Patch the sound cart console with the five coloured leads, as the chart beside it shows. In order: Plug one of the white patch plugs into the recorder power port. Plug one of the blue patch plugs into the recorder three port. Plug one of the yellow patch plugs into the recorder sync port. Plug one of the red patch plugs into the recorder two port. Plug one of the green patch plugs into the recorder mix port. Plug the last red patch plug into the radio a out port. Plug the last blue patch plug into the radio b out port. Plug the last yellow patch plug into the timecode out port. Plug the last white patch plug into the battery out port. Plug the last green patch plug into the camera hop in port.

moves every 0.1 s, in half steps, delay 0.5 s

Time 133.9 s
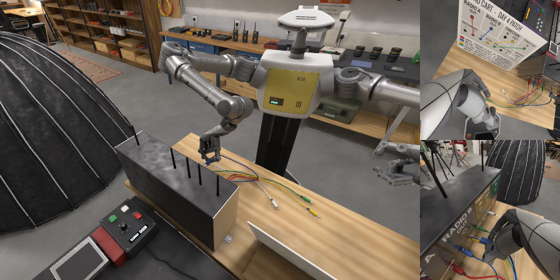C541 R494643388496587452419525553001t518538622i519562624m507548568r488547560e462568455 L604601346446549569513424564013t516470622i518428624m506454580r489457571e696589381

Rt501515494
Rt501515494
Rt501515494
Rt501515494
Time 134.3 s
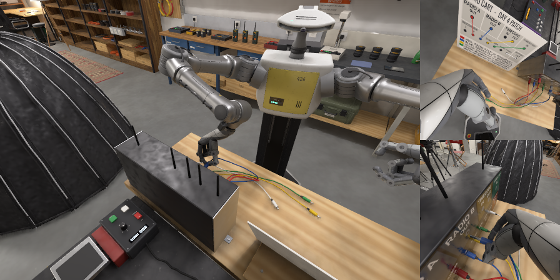C541 R493644387495587451420526554001t518538622i519562624m507548568r488547560e462569455 L604601346446549569513424564013t516470622i518428624m506454580r489457571e696589381

Rt501515494
Rt501515494
Rt501515494
R500500502t501515494
Rt501515494
Rt501515494
Rt501515494
Rt501515494
Rt501515494
R498500502500502500500t501515494
R496498502500506500500t501515494
R496498500500510500500t501515494
R496498500500512500500t501515494
R494500498t501515494
R492500496500504500500t501515494
R492498494t501515494e504498494
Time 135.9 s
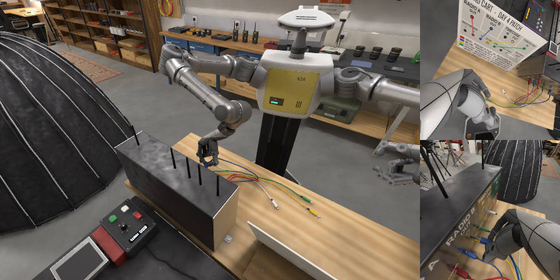C541 R493644386494587451421526556001t518538622i519562624m507548568r488547560e462569454 L604601346446549569513424564013t516470622i518428624m506454580r489457571e696589381

R492498494t501515494e504494496
R492498494t501515494e502500496
R490498494t500515494
R492498496t500515494
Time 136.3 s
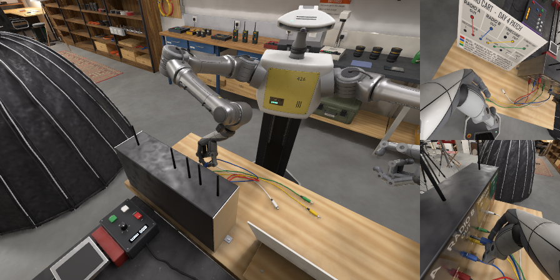C541 R492644385491587452424525560001t518538622i519562624m507548568r488547560e463569453 L604601346446549569513424564013t516470622i518428624m506454580r489457571e696589381

Rt500515494
Rt500515494
Rt500515495
Rt500515495
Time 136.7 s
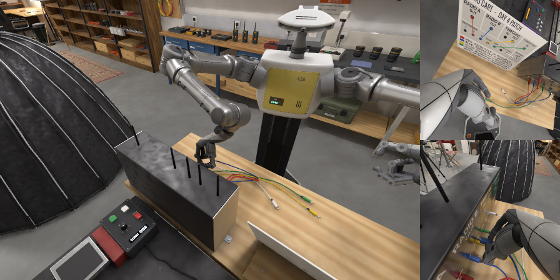C541 R490644383491587452424525560001t518538622i519562624m507548568r488547560e463569453 L604601346446549569513424564013t516470622i518428624m506454580r489457571e696589382

R498498500t501521491i504479488
R496498498t502523489i505478486
R494498494t502524489i505477486
R490500492t502524489
R488500489t502524489
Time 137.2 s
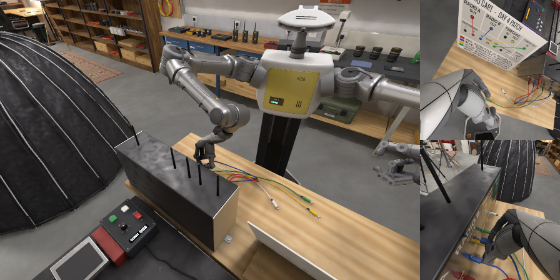C541 R490644383491587452424525560001t518538622i519562624m507548568r488547560e463569453 L604601346446549569513424564013t516470622i518428624m506454580r489457571e696589382

R488500489t502524489
R488498489t502524489
R487500487t502524489
R485500483t502524489
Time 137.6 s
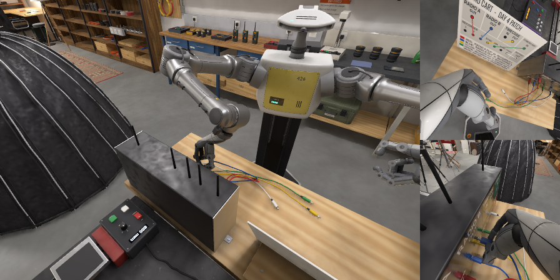C541 R489644382491587452424525560000t518539622i519562623m507548568r488547560e463569452 L604601346446549569513424564013t516470622i518428624m506454580r489457571e696589381

R481500481t503524490
R485500483t503524490
Rt503524489
Rt503524489
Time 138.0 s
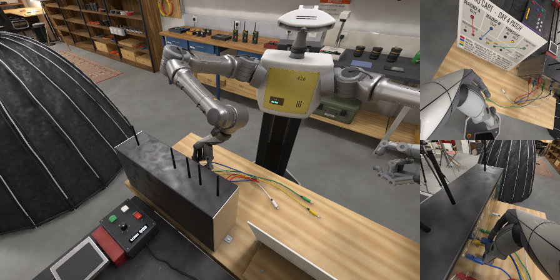C541 R488644381491587452424525560000t518538622i519562623m507548568r488547560e463569452 L605600347446549569513424564013t516470622i518428624m506454580r489457571e696589381

Rt503524489
Rt503524489
R494500496t503524489
R496500498t503524489
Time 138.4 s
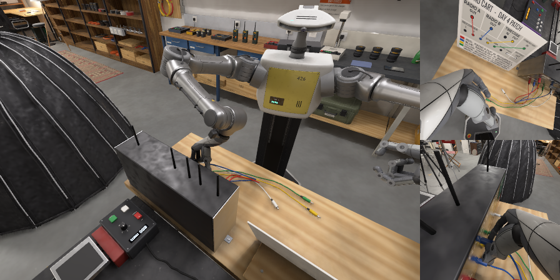C541 R486644379491587452424525560000t518539622i519562623m507548568r488547560e464570452 L604601347446549569513424564013t516470622i518428624m506454580r489457571e696589381

R498500502t503524489
R502500504t503524489
R502500506t503524489
Rt503524489i505477486
Rt503524489
Rt503524489
Rt503524489
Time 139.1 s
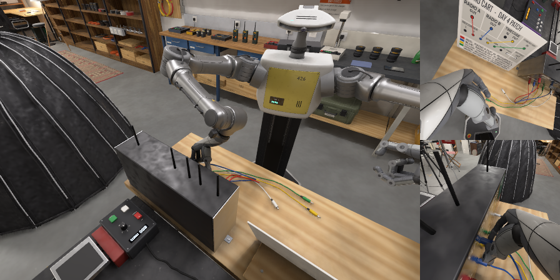C541 R486644379491587452424525560000t518539622i519562623m507548568r488547560e463570452 L604601346446549569513424564013t516470622i518428624m506454580r489457571e696589381

Rt501513496i502488494
R500498502t500501500i500499500
Rt500499500i500501500
hold
R500498502t500499499i500500499
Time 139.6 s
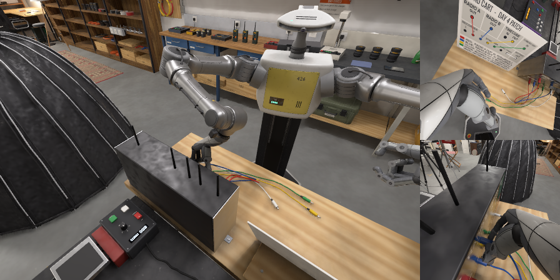C541 R486644379491587452424525560001t518538622i519562624m507548568r488547560e463570452 L604601346446549569513424564013t516470622i518428624m506454580r489457571e696589382

Ri500500499
R500492506t499495500i499504500m500500501
R501484512t499493500i499508499m500499506r500498505
R509472520500498500500t499495501i499507500r500499505
R519464529500494500500t500498500i500503500m500500507r501499506
R534460536500488502500m500500506r501499506
R554460541500480504500m500500505
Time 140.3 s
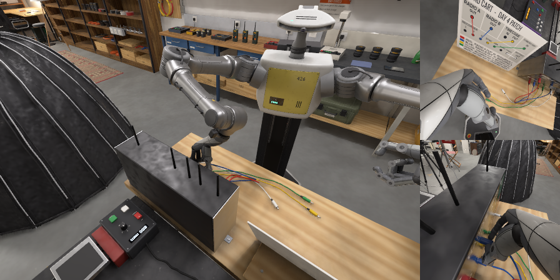C541 R487644379491587452424525560006t517535622i518565623m507548568r488547560e463569452 L604601346446549569513424564013t516470622i518428624m506454580r489457571e696589382

R570464535500474506500r500499503
R585472522502468506500r500499502
R594482500502464506500e542478458
R597490478502462508500m500500501
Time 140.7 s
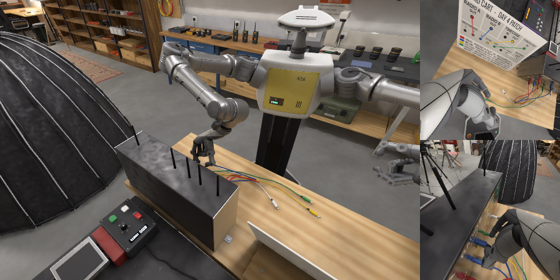C541 R490637384493587451422525557013t516530622i518572623m507547577r489545568e463565455 L604601346446549569513424564013t516470622i518428624m506454580r489457571e696589382

R598496462502464508500
R600498457502464506500
R600500455500462506500
R598502454500462506500
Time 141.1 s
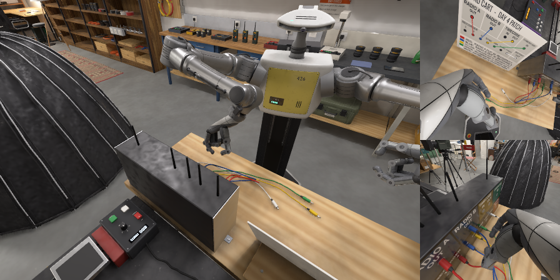C541 R507631388499587450410521538013t516530622i518572623m507547579r489543571e468560452 L604601346446549569513424564013t516470622i518428624m506454580r489457571e696589381

R594510458500462506500
R592522464498462506500
R587540472498462506500e560518455
R585556478500462506500
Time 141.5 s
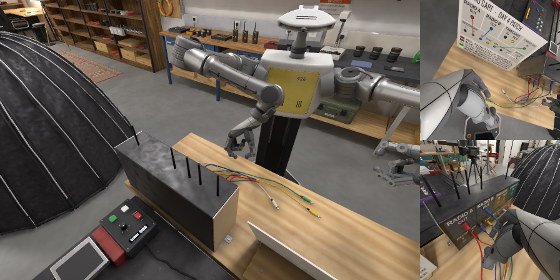C541 R528631379507588452402515514013t516530622i518572623m507547580r489543571e481559439 L604601346446549569513424564013t516470622i518428624m506454580r489457571e696589381

R583564482500462506500
R579568484500464506500
R575566485498466506500
R571562487498466506500
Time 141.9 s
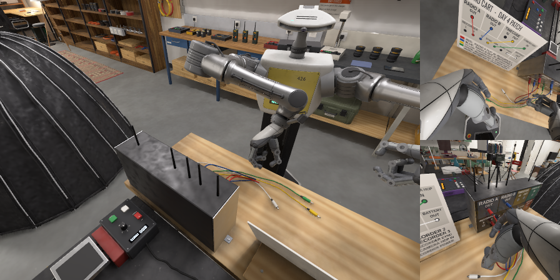C541 R548636371515588456401510488013t516530622i518572623m507547580r489543571e494561429 L604601346446549569513424564013t516470622i518428624m506454580r489457571e696589381

R567558487500468504500
R561556489500470504500
R554552490500474504500
R550544490498476504500
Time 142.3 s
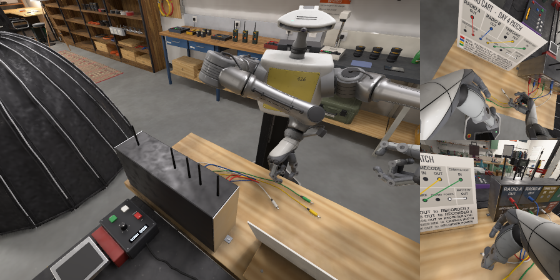C541 R565650367521590461407505463013t516530622i518572623m507547580r489543571e506568420 L604601346446549569513424564013t516470622i518428624m506454580r489457571e696589381

R540534492498482502500
R524522497498488502500
R510512500500494500500
R504504500
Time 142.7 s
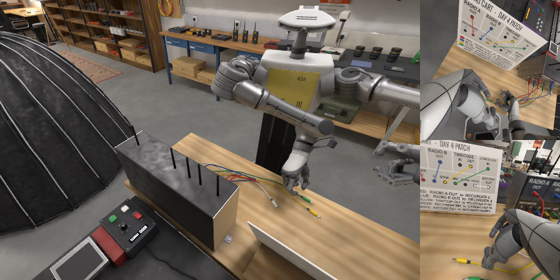C541 R579662365525591466417502444013t516530622i518572623m507547580r489543571e515575415 L604601346446549569513424564013t516470622i518428624m506454580r489457571e696589381

R502502500500498500500
R500500502
hold
hold
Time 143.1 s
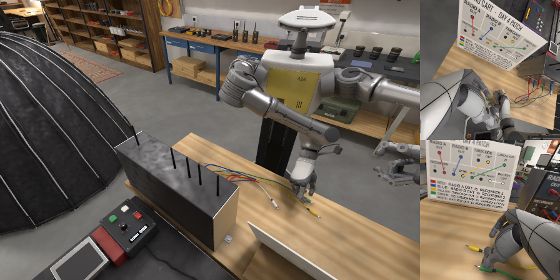C541 R585667363526591468423500436013t516530622i518572623m507547580r489543571e520579413 L604601346446549569513424564013t516470622i518428624m506454580r489457571e696589381

hold
R504502496
R511508488
R517516479
R521524471498500498500
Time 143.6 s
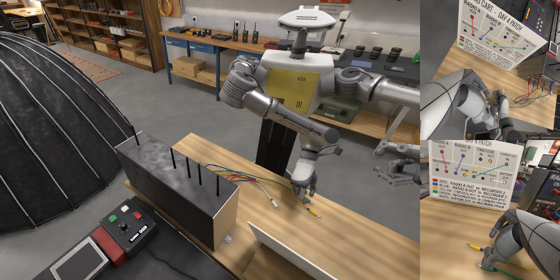C541 R586668363527591469423500436013t516530622i518572623m507547580r489543571e520579413 L604601346446549569513424564013t516470622i518428624m506454580r489457571e696589381

R521530473
R517534479
R511532488
R502528496
R498520502
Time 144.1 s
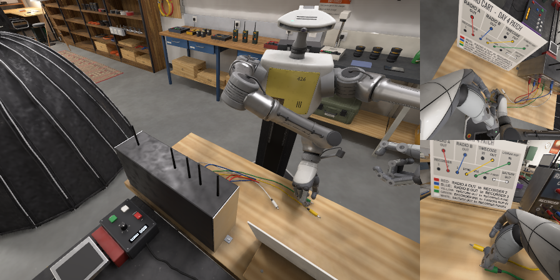C541 R588670360527591469423500436013t516530622i518572623m507547580r489543571e524583412 L604601346446549569513424564013t516470622i518428624m506454580r489457571e696589381

R498514504
R498508510
R495502514
R493498514
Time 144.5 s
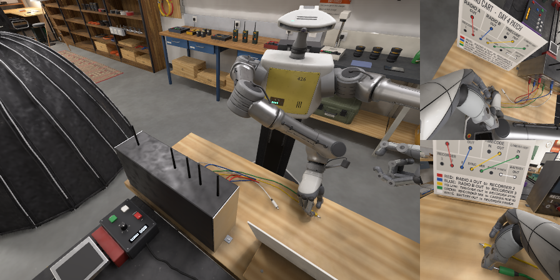C541 R592677355527591468424501436013t516530622i518572623m507547580r489543571e527589410 L604601346446549569513424564013t516470622i518428624m506454580r489457571e696589381

R491498514
R492500510
R494500504
R496500502
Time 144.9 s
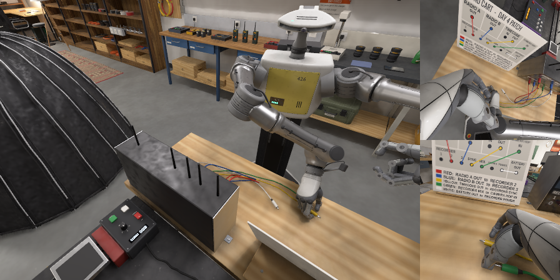C541 R591680356527591468424501436013t516530622i518572623m507547580r489543571e527590410 L604601346446549569513424564013t516470622i518428624m506454580r489457571e696589381

hold
R498498502
R498498502
hold
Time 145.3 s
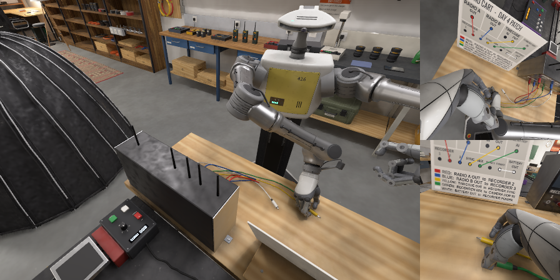C541 R590680358528591468423500436013t516530622i518572623m507547580r489543571e526590410 L604601346446549569513424564013t516470622i518428624m506454580r489457571e696589381

hold
R500500502
hold
R500500504
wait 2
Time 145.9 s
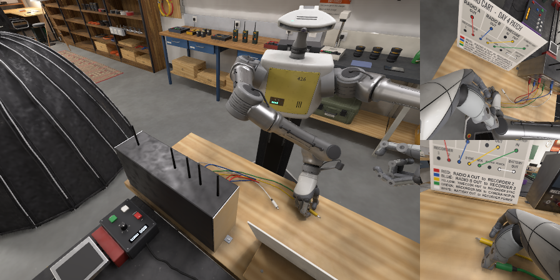C541 R590681358527591468423500436013t516530622i518572623m507547580r489543571e526590410 L604601346446549569513424564013t516470622i518428624m506454580r489457571e696589381

R498500502i499500501
Rt500501501i499499501
R500500502t500504500i500496500
R500500502t501504500i501495500
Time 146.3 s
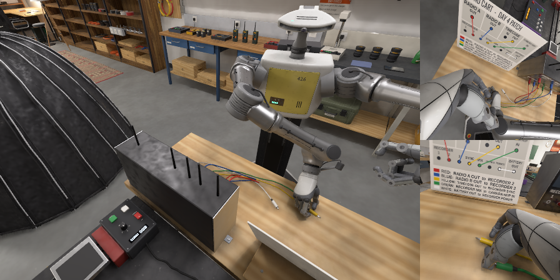C541 R590681358527591468423500436013t516530622i518571623m507547580r489543571e526590410 L604601346446549569513424564013t516470622i518428624m506454580r489457571e696589381

Rt501505500
Rt501504500i501496500
Rt501504500i500496500
Rt501504500i500496500
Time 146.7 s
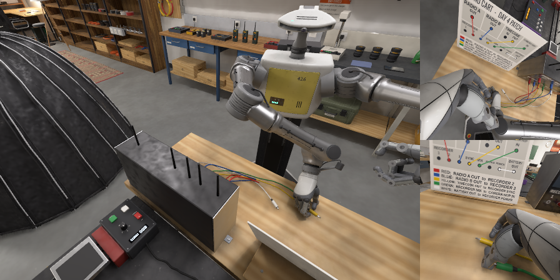C541 R590681357527591468423500436011t517532622i518570624m507547580r489543571e526590410 L604601346446549569513424564013t516470622i518428624m506454580r489457571e696589381

R500498502t501504500i500496500
Rt500502499i500498499
Rt500508497i501492496m500500497r500500497
R500498502t501513495i503487493
